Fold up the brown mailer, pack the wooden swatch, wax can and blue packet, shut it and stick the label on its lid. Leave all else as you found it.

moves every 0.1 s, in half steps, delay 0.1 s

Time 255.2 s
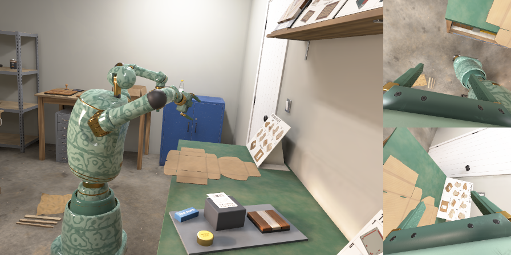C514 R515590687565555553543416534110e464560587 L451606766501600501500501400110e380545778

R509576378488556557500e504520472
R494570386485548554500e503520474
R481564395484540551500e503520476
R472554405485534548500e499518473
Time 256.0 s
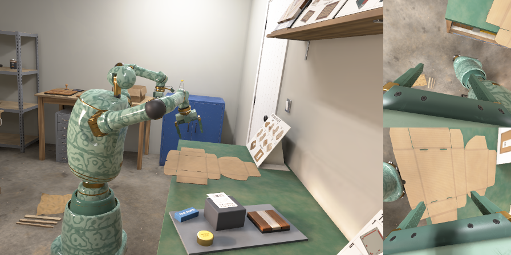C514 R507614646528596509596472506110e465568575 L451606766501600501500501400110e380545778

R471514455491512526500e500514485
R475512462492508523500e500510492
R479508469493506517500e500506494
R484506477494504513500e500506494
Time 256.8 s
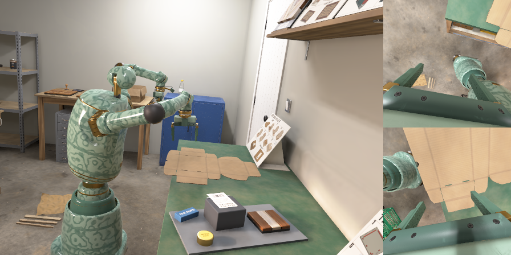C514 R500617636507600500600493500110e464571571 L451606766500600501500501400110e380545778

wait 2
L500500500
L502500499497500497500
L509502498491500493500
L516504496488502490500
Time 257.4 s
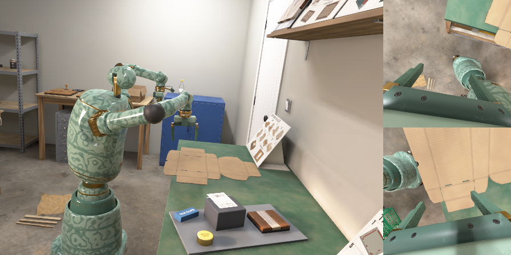C514 R500617636507600500600493500110e464571571 L452607766503600498500498400110e380546779

L524504494483504485500e498542537
L531504492478504481500e499556548
L539504488475504478500e505566549
L547504480472506475500e511576551
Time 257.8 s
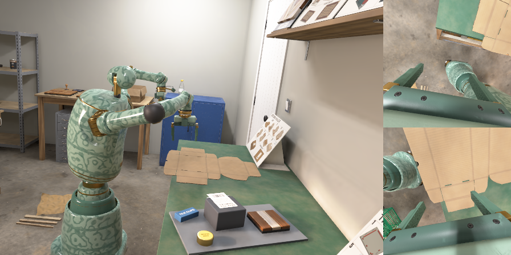C514 R500617636507600500600493500110e464571571 L459608764515597482496483402110e380557788

R500500500 L557502472468510472500e521586551
L564496464464512471500e530594550
L569490455464514471500e546598544
L574484444465516469500e563598536
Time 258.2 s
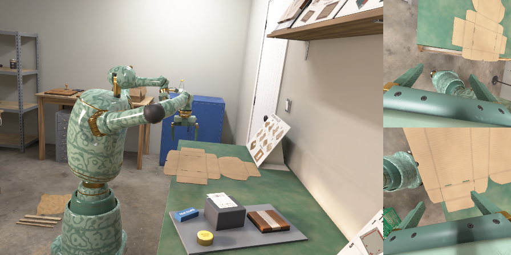C514 R500617636507600500600493500110e464571571 L472607757531585457482461410110e387576799

L578476430463520469500e577598528
L575468417465524469500e591588517
L572464406471526471500e605576502
L566466396478532473500e617562489
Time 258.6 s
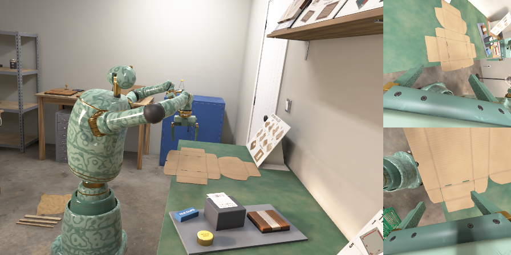C514 R500617636507600500600493500110e464571571 L489602740538563432457447427110e407596802

L557478391489538474500e619546475
L549494385501544475500e625528462
L538514384515546475500e619512452
L528530385528550475500e616496441
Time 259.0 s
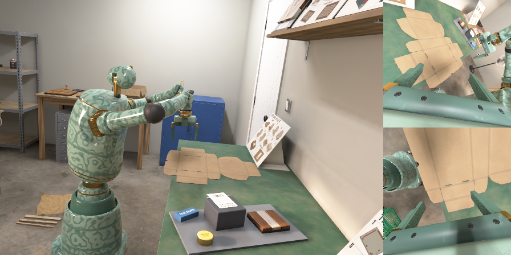C514 R500617636507600500600493500110e464571572 L500601716525558422428457445110e434603794

L520540391537552473500e606480434
L513544402540550474500e592468430
L508540417542548474500e578460430
L504536433542544474500e564456433
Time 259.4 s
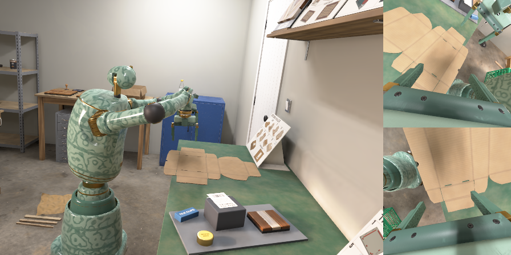C514 R500617636507600500600493500110e464571572 L504609695509575435406485469110e455596779

L505532445540538476500e554456434
L505526458537532479500e538456444
L504518470532526482500e527462454
L502512478525520486500e518472466
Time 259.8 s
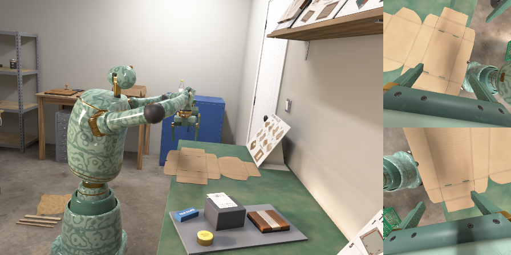C514 R500617636507600500600493500110e464571572 L505615685508589456400505493110e464587767

L502508486515514490500e514482473
L502504494510508494500e506490487
hold
hold
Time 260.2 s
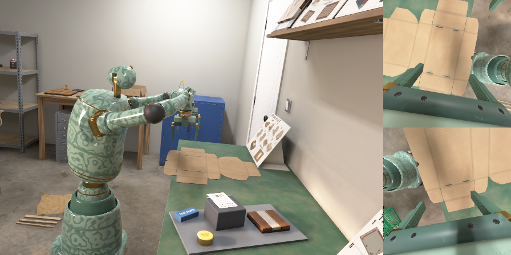C514 R500617636507600500600493500110e464571572 L506616683509592463401510501110e466585763

hold
hold
hold
L498498499
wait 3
R500506500e502506501 L498506499e502510501
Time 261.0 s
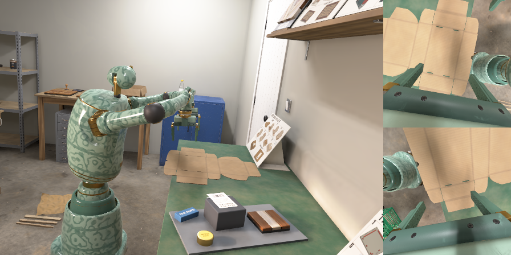C514 R500617636507600500600493500110e464571571 L506616683509592463401510500110e466585763

R500522500e506516500 L500522500e508530502
R502540501499500502500e511528499 L502540501e513548504
R502550501e514536496 L504550501e515554506
R500542500e512534495 L502544501e515548506
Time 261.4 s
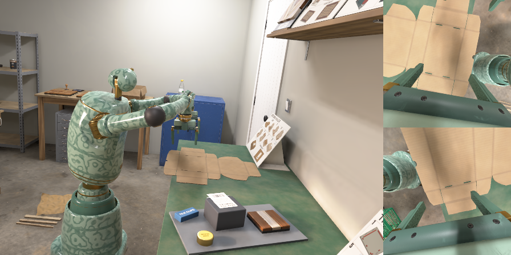C514 R501625636506600500600494500110e466577571 L506624683509592463400510500110e468593764

R496532499e510532494 L496532501e515542506
R496520499e508524494 L494518500e513534506
R496506499501500498500
R496496501 L496496499
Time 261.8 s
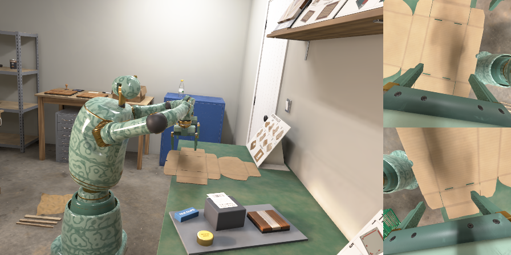C514 R500630636507600500600493500110e468582570 L506629683509592463401510500110e470600765

hold
hold
hold
R472532519500502500460 L518536480500500500460
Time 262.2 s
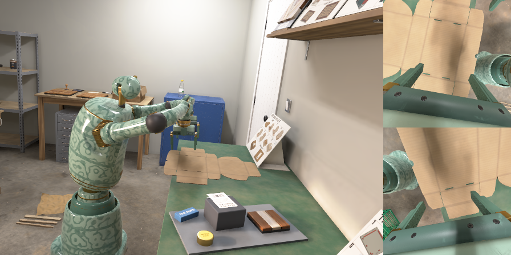C514 R500630636507600500600493500110e468581570 L506629683509592463401510500110e470600765

R444562538500502500460 L532568459498500499460
R434578544500500500467 L541586451498500499460
R436578544 L542586452498500499460
R441580540 L542584452501500498460
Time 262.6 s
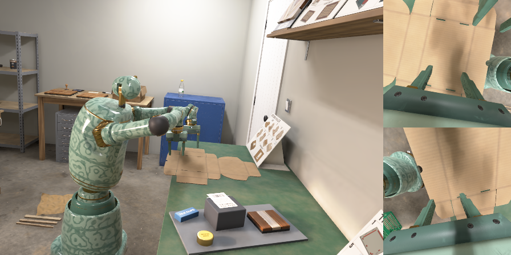C514 R488645644507600500600493499060e471586574 L514645674509592462400510501038e476610756

R452580530 L540580453501500498462
R472558517 L525558470
R490532506 L507534490
R496518501 L498520499
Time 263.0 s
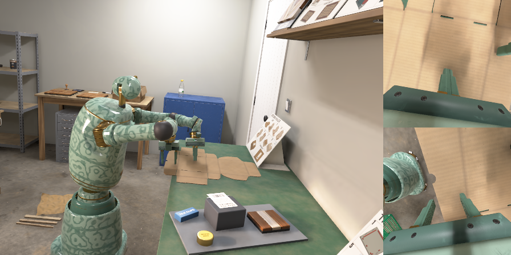C514 R481658649507600500600493499060e475592578 L519658667509592463401510501000e478618749

R498516499 L498518499
L498518499
L498518499499500502500
hold
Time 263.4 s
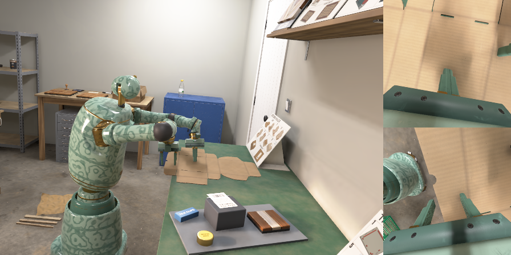C514 R481659649508600500600492499060e475593578 L519658668510592462401511501000e478619749

hold
L496526499
L494532500
R509510498
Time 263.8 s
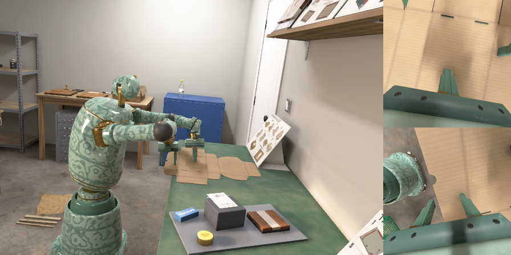C514 R481659649509600500600491499060e475593578 L519658668511591461401512500000e478619750

R517508498 L492534500
R525508499
R530510498
R521510498
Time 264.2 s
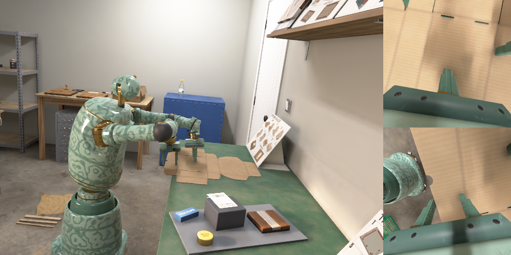C514 R483659649507600500600493500060e475594578 L519658668512591461401513500000e477619750

hold
hold
R517496498
R517484498
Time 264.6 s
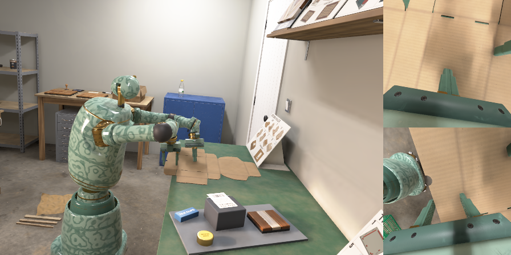C514 R484658649506600500600494499062e475594578 L519658668512591461401514500000e477620750

R517472498
R521464498
R527462499
R534462499499500498507
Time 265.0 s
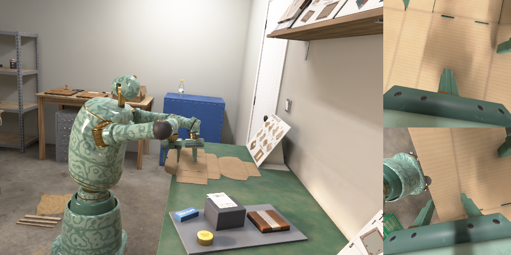C514 R485652649505600500600495499064e474590578 L519658668512591461401513500000e477619750

R542464497
R551466497500502494500
R559472498
R563482497
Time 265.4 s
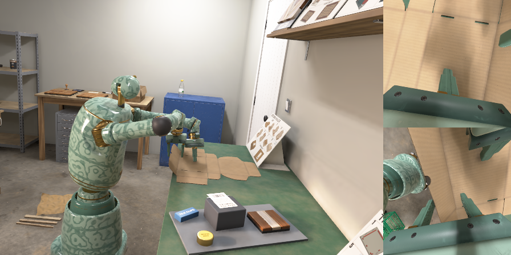C514 R493645648505600500600495499062e474586579 L519658668512591461401513500000e477619750

R561488498
R558494500
R556504499
R552514500
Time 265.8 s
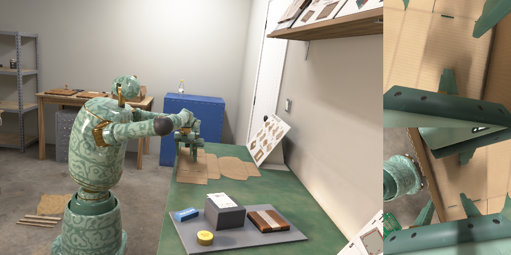C514 R504643648506600500600494499061e475588581 L519658668512591461401513500000e477619750

R544522500
R535526499
R527526499
R517520498
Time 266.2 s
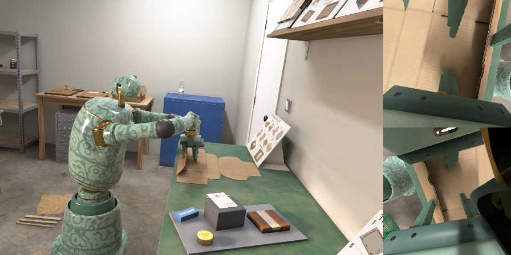C514 R511647648506600500600494499060e477592583 L519658668512591461401513500000e477619750

R500496500498500499500
R482472499
R465456501
R454450493 L494534498
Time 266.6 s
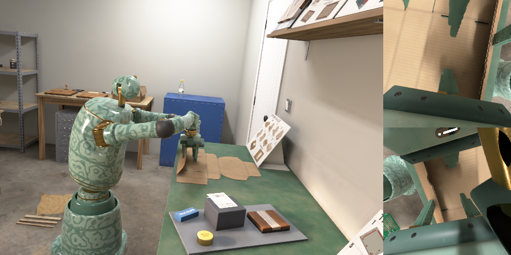C514 R507643648506600499600494499061e475588583 L519658668512591461401513500000e477619750

R461456462 L497534497
R474464428500504500500 L498534493
R501478428504524499500
R529490448508548500500
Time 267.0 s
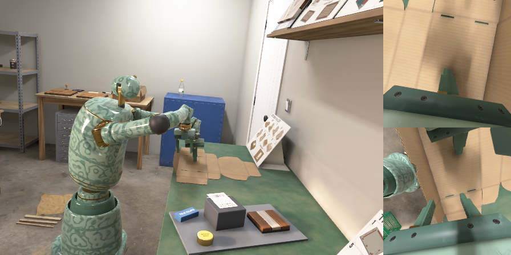C514 R502635638508600500599492492060e469583571 L519658668511592462401512500000e478619750

R550500462508560500500
R561504467509564498500
R565506468509564498500
R567506467511566499500
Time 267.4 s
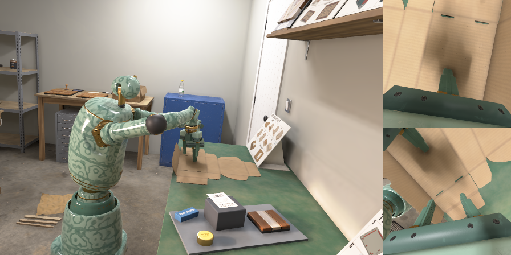C514 R514635630509600504585495447060e468583569 L519658668511592462401512500000e478619749

R569506467509566496500
R569508467509564496500
R569508469509564496500
R567508469509564496500
